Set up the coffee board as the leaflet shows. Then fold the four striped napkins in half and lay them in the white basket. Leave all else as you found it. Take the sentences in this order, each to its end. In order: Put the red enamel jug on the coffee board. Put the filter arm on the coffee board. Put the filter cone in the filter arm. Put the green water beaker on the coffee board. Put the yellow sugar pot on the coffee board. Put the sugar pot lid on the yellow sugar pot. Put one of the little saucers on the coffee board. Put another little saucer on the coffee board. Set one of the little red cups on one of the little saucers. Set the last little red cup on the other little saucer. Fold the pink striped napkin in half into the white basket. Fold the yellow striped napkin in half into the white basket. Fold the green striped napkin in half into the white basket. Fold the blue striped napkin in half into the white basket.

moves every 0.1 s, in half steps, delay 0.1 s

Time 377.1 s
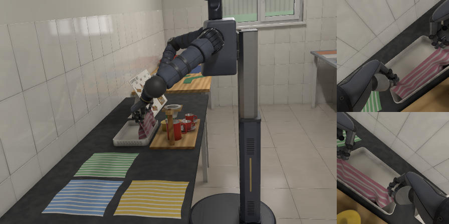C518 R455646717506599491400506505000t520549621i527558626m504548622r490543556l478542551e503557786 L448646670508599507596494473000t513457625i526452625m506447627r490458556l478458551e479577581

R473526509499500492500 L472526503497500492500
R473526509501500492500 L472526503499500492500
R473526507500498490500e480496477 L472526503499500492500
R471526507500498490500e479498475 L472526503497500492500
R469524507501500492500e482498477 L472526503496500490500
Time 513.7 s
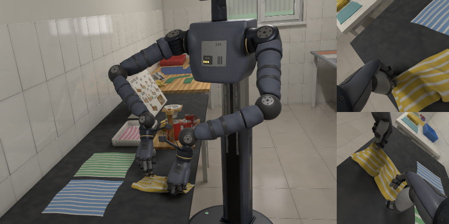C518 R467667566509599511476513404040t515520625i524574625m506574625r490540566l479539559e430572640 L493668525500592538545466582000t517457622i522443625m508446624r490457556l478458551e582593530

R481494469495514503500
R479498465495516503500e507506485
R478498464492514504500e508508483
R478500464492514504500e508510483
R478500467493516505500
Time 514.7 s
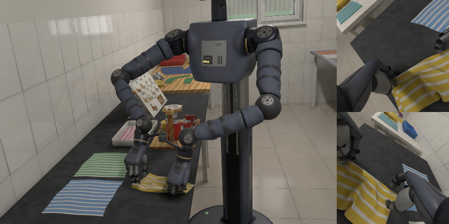C518 R456665548504600498451501413040t515520625i524574625m506574625r490540566l479539559e434576633 L493668525500592538545466582000t517457622i522443625m508446624r490457556l478458551e582592530

R493524489499504502500
R498528496499502502500
R500526500
R501518498
R500512500e503502493
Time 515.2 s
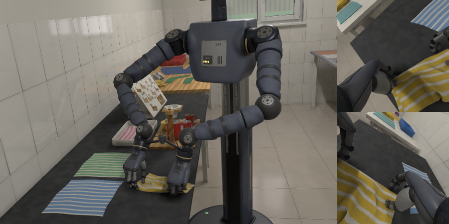C518 R454671545503600497448499414040t515520625i524574625m506574625r490540566l479539559e437580631 L493668525500592538545466582000t517457622i522443625m508446624r490457556l478458551e582592530

hold
hold
hold
R500496500t500502500i500498500m500498500
R500494500t500506499
Rt500504500i500498500m500497500
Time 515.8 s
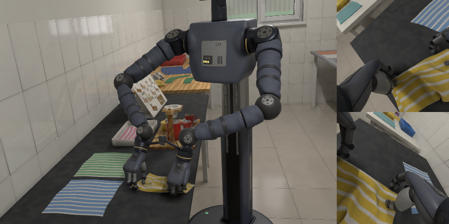C518 R454672545503600497448499414039t515520625i524574625m506574625r490540566l479539559e438580631 L493668525500592538545466582000t517457622i522443625m508446624r490457556l478458551e582592530

R498498499t500505499i500498500
R498500499t501514497i499493499m500493498r500500498l500501498
R500502500t500503500i500496500m500495500r500500501l500500501
R502504501i500497500r500500501l500500501
R502506504t500499500r500500501l500500501
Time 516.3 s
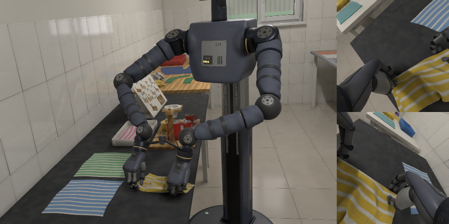C518 R454672545503600497448499414020t516532623i523567625m506567624r490540565l479539558e437580631 L493668525500592538545466582000t517457622i522443625m508446624r490457556l478458551e582592530

R503504505t501513497i499494499m500494498r500500497l500500498
Rt500502500i500497500m500495500r500499500l501500500
R502500504t499499502i501497501r500500501
R503500505t499497502i501498501m500497501l500500501
R505500507t500501501i500496500m500496500
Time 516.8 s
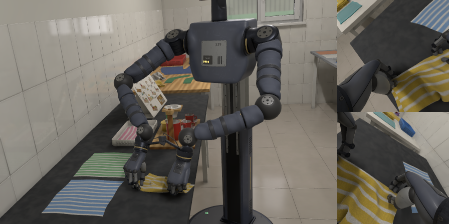C518 R454672546503600496448499414014t515534623i523563625m506562625r490540566l479539559e438581631 L493668525500592538545466582000t517457622i522443625m508446624r490457556l478458551e582592530

R505500507t500504500i500494500m500495500
R505500507t500504500i500495500m500495500
R503500505t500504500i500495500m500495500
Rt500504500i500494500m500495500
Rt500504500i500494500m500495500
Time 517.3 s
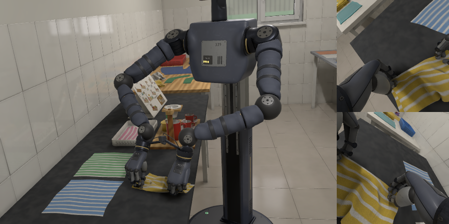C518 R456672548503600497448499414004t515537624i524556626m506555625r490540566l478539560e437581632 L493668525500592538545466582000t517457622i522443625m508446624r490457556l478458551e582592530

Rt500504500i500494499m500495500
Rt500504500i500494499m500494500
Rt500506500
Rm500498499
Rt500507499i499499500m499497499
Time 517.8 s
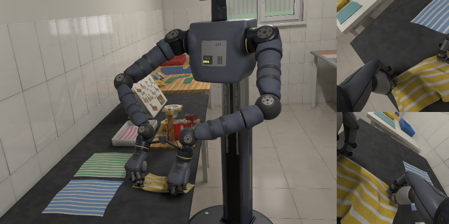C518 R455672548503600496448499414000t515540625i525549625m507549626r490540566l478539560e437581632 L493668525500592538545466582000t517457622i522443625m508446624r490457556l478458551e582592530

Rt502517493i497493497m498491495r500500498l501500499
Rt503530487i494485494m498485492r500500497l501500497
Rt504536482i494483492m498483489r500500497
Rm499484490r500500497l501500497
Ri493485493r500500497
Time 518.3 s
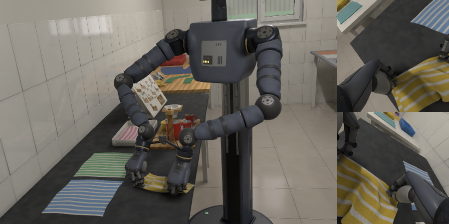C518 R456672548503600497448499414000t515546624i525547625m506546625r490540563l479539557e437581632 L493668525500592538545466582000t517457622i522443625m508446624r490457556l478458551e582593530

Rr500500497l501500498
R500498500r500500497l500500498
R500496500l500500498 L502498501499502502500
R500494500501498498500r500501497l500501498 L500496503
R500488500503496497500t504531484l500501498 L500492503496502502500
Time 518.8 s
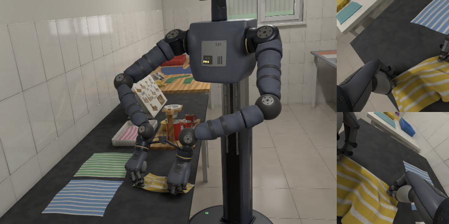C518 R456672548503600497448499414000t515547624i525547624m506546625r490540559l479539554e437581633 L493668525500593538546466582000t517457622i522443625m508446624r490457556l478458551e583592530

R500482500503496497500 L500488503496502502500
R500480500504496495500r500501499l500501499 L502486504495504503500
R499476502504496495500 L503484505492504504500
R499474502503494497500r499501499l500501499 L504482508492504504500
R502472504501494498500t500496500i499504501m500504500r499501502l500500502 L505478509492504504500
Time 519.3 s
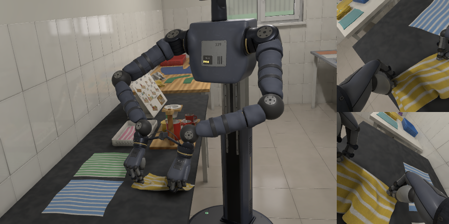C518 R456668548507600499451503413000t515547624i525547625m506546625r490541557l479541551e435577633 L493665526498594533549472583000t517457622i522443625m508446624r490457556l478458551e585592529

R503472505501494498500r500500505l501499504e488476506 L505476509491502505500
R505472507498494499500i499502501m500504501r500499506l501498506e488478508 L507476511491502505500
R505470507497496500500t501503498i499498499m499500500l500499504e488482511 L507476511491502505500
R504472508497496500500t501502499i500498499r500500501l500500501e489484514 L508474509491502505500e515492491
R504472508497496500500 L508474509492502507500
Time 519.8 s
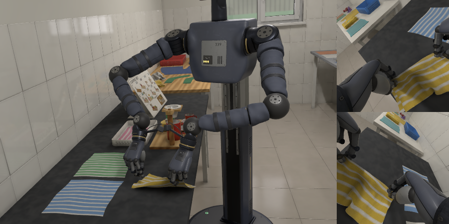C518 R457659549508600499456502410000t516545624i524551626m505549625r490541563l478539557e431571636 L495658528494597524552482584000t517457622i522443625m508446624r490457556l478458551e590591527

R505474509497496500500t500502499r500500499 L505474509493502505500
R504474508497496500500r500500499l500500499 L505480509492502504500
R503476505497496500500r500500499 L504480508492502504500
R503480505r500500499 L505484507495502503500
R502486504498498499500l501500499 L505486504496500502500
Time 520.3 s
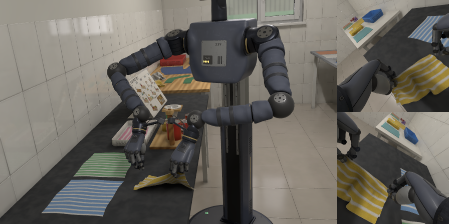C518 R458653551507600497459500409000t516545623i525551626m505549625r490541562l478540556e430568639 L496653530491598518554490584000t517457622i522443625m508446624r490457556l478458551e593590527

R503490503r500500499 L503492503496500502500
R502494501500498500500m500501500 L500494503
L502498501
hold
Rt500501499
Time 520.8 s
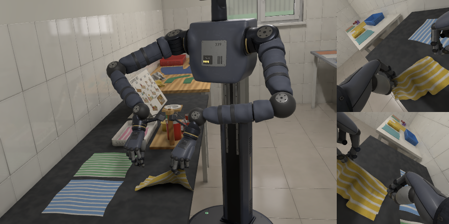C518 R458651552508600496461500408000t516545623i525551626m505550625r490541561l479540555e429567640 L497651531489598515554493584000t517457622i522443625m508446624r490457556l478458551e594590526

hold
R502500501
R503504503
R506508502503500500500i500499500 L500502500
R509512502504502498500t500497500i501502500m500504501r500500502l500500501
R512518504507502498500t500491501i501506501m500509502r500499503l500500503 L500504500
R515524507507502498500t500487501i500511501m500513502r500498503 L500504500501500498500
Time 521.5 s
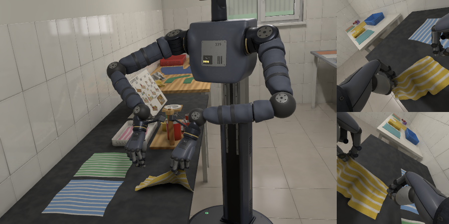C518 R459652552508600498460501408000t516544623i526551626m505550625r490541561l479540555e429568639 L497651531489598515554493584000t517457622i522443625m508446624r490457556l478458551e594590527

R518528507510500498500t500491501i499508500m501508500r500499503 L500506500
R519530508510502498500t500490501i500511500m501509500l500500502 L498506499503502500500
R519532508510502498500t500495500i499505499m501505499e509508479 L499506502503502500500
R517534508510502498500t500492500i499507500m500507500r500501501 L500506500504500498500
R513534506507500498500 L500506500
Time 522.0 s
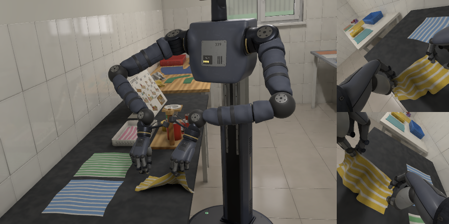C518 R464660555511599506459510409022t515529624i525565626m506565626r490539565l478540559e432571635 L496653531490598517555491583000t517457622i522443625m508446624r490457556l478458551e594591527

R509536505t500497501i499503500m501503500 L498506499501500498500
R504530501t500499500 L499504502
R500526500 L499504502501500498500
R500522500 L500504500
R500514500
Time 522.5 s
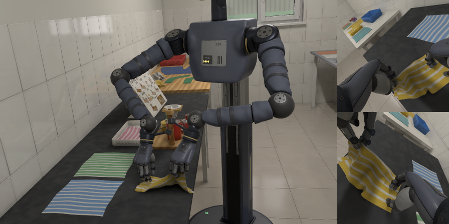C518 R466668555512599509459513410031t515524624i524569626m507570626r490540566l478540559e434575633 L496654531492598519555489583000t517457622i522443625m508446624r490457556l478458551e593591527

R500510500
R500508500
R502508501
R503504505
R504502511
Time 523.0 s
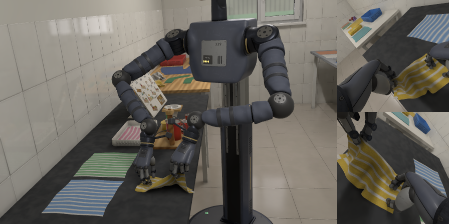C518 R466672555511599509459513410031t515524624i524569626m507570626r490540566l478540559e435577632 L496654531492598519555488583000t517457622i522443625m508446624r490457556l478458551e593591527

R504500514
R507500513m499499500
R507500513
R507500513
R506500512e496496502
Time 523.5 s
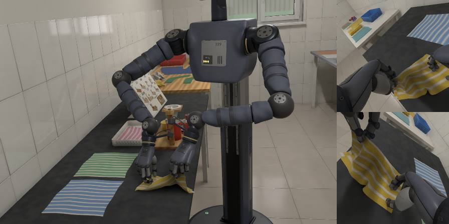C518 R467672558511599509459513410031t515524624i524569626m506569625r490540566l478540559e435578635 L496654531492598519555488583000t517457622i522443625m508446624r490457556l478458551e593591527

R506500512
R504500511 L500500500
R504500508
Rm501500500
hold
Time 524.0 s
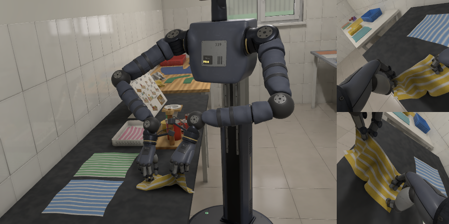C518 R468672561511599509459513410030t515524624i524569626m506569625r490540566l478540559e434578636 L496654531492598519554488583000t517457622i522443625m508446624r490457556l478458551e593591527

hold
Rm500501500
hold
R502496501
R502490501i500501500m500502500
R500482500m500501500
R500478500t500498501i500501500m500501500
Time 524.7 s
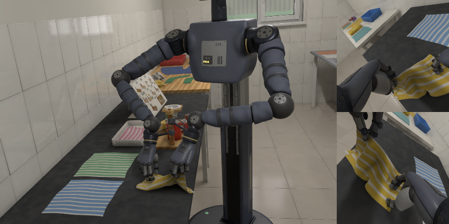C518 R469670562511599509459513410031t515524624i524570626m507571625r490540566l478540559e434577636 L496655531492598519555488583000t517457622i522443625m508446624r490457556l478458551e593591527

R497474497
R495476491499500502500t500498500i500502500m500502500
R488482480495500503500
R484490472492498504500t500498500i500503500m500502500
R481494467491498505500
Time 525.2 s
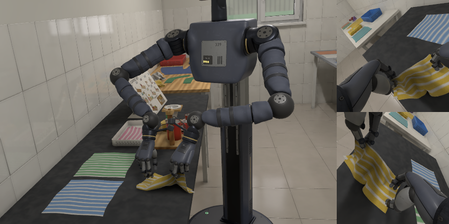C518 R467665559510599507459510409036t515522624i524572626m507573625r490540566l478540559e433575636 L496654531492598519555488583000t517457622i522443625m508446624r490457556l478458551e593591527

R480494464489498507500t500497500i500503500m500502500
R480496464489498507500e504500485
R481500467491498505500t500498500m500502500
R483508471492500504500
R487516474495500503500
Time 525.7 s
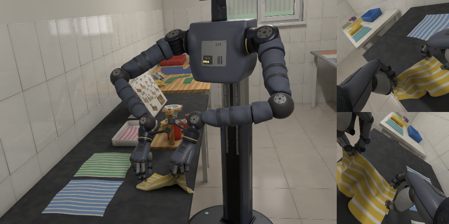C518 R462664550505600499461501408042t515519624i524575626m507575625r490540566l478540559e434575634 L496654531492598519555488583000t517457622i522443625m508446624r490457556l478458551e593591527

R491526483
R496528489
R497528495
R500522497
R500516500
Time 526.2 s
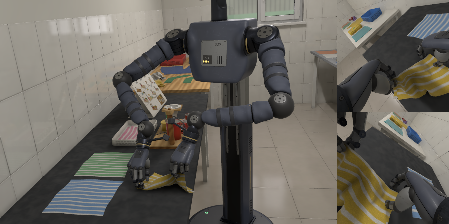C518 R459670545504600497461498408043t515518625i524575626m507576625r490540566l478540559e437579631 L496655531492598519554488583000t517457622i522443625m508446624r490457556l478458551e593591527

R500508500
hold
hold
Rt500502500i500498500m500498500
Rt500505499i500497499
Rt500502500i500497500
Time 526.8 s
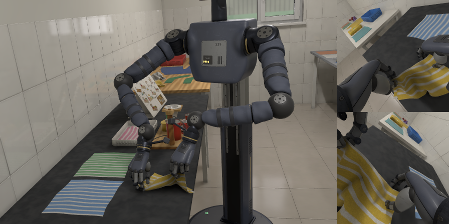C518 R460672545504600497461498408041t515519625i524574626m507575625r490540566l478540559e438581631 L496655531492598519555488583000t517457622i522443625m508446624r490457556l478458551e593591527

Rt500504500i500497500m500498500
Rt501511498i499494499m499494498r500500498l501500498
Rt502520495i499490498m499490497r500500497
Rt502519495i499490498m500490497l501500497
Rt501512497i500493499r500500497
R500500500t500506499i500495499m500495500r500500497l500500498
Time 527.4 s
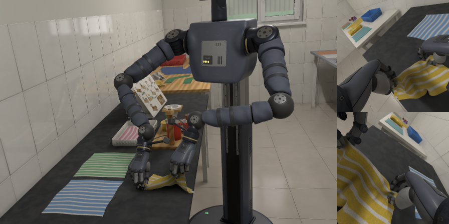C518 R460672545504600497461498408007t517540620i523562624m506563622r490540563l479540557e438581631 L496655531492598519554488583000t517457622i522443625m508446624r490457556l478458551e593591527

Rt499502500r500500497l500500498
Ri500497500r500500497l500500498
Rt499499501m500498500l500501498
Rt499497502i500499501r500501497l500501498
Rt499496502i500500501m500499501l500501498
